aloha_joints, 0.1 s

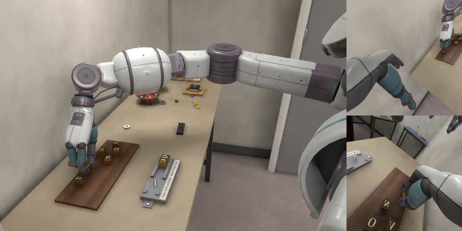R joints 130 -5 -94 57 128 -71 -65, 739 322 36, 0 0 -100, -50 86 0, 8, tips 21 38 153, 23 79 155, 9 54 91. L joints 40 77 43 105 82 -102 6, 542 649 266, 0 0 -100, -100 0 0, 119, tips 21 14 152, 30 -130 154, 6 -130 154. Torso joints 282. Camera 152 637 519, 56 -68 -46, -77 -63 -1
[0.701, 1.343, 0.753, 1.838, 1.429, -1.778, 0.113, 1.00, 0.021, 0.014, 0.152, 0.030, -0.130, 0.154, 0.006, -0.130, 0.154, 2.261, -0.081, -1.634, 0.991, 2.238, -1.234, -1.139, 0.07, 0.021, 0.038, 0.153, 0.023, 0.079, 0.155, 0.009, 0.054, 0.091, 0.282]

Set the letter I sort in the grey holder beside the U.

[0.701, 1.343, 0.753, 1.838, 1.429, -1.778, 0.113, 1.00, 0.021, 0.014, 0.152, 0.030, -0.130, 0.154, 0.006, -0.130, 0.154, 2.261, -0.081, -1.634, 0.991, 2.238, -1.234, -1.139, 0.00, 0.023, 0.054, 0.148, 0.026, 0.063, 0.150, 0.009, 0.054, 0.087, 0.282]
